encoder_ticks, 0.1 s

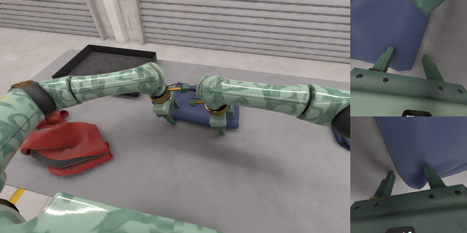R joints 91 17 -97 97 112 -128 38, 494 -107 821, 15 -37 -92, 99 1 16, 65. L joints 76 37 -78 107 93 -83 -1, 503 82 821, 15 -34 -93, -99 1 -16, 66. Torso joints 246. Base. Head 12 54. Camera 177 15 1270, 57 12 -81, 20 -98 0
3079,2245,946,3156,3317,596,2478,65,2913,2471,1165,3264,3110,1098,2036,66,246,0,0,2048,2179,2667

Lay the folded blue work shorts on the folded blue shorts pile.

3074,2246,945,3153,3307,598,2474,61,2910,2468,1165,3258,3105,1102,2031,61,245,0,0,2048,2179,2667
